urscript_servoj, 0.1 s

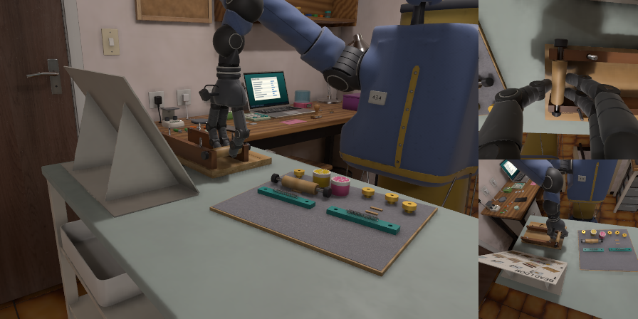R joints 133 30 -126 115 -64 27 -98, 690 -153 65, 1 -1 -100, -4 -100 1, 20, tips 0 -22 176, 15 21 178, -15 21 178. Torso joints 453. Base. Camera 1281 591 319, -62 -73 -29, -76 64 0
servoj([2.3217, 0.5281, -2.2059, 2.0073, -1.1192, 0.4728, -1.7169])
rq_move(221)
set_thumb([0.000, -0.022, 0.176])
set_index([0.015, 0.021, 0.178])
set_middle([-0.015, 0.021, 0.178])
set_torso([0.453])
set_base([0.000, 0.000, 0.0000])

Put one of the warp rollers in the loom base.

servoj([2.3217, 0.5291, -2.2055, 2.0099, -1.1193, 0.4717, -1.7154])
rq_move(236)
set_thumb([0.000, -0.020, 0.176])
set_index([0.015, 0.020, 0.177])
set_middle([-0.015, 0.020, 0.177])
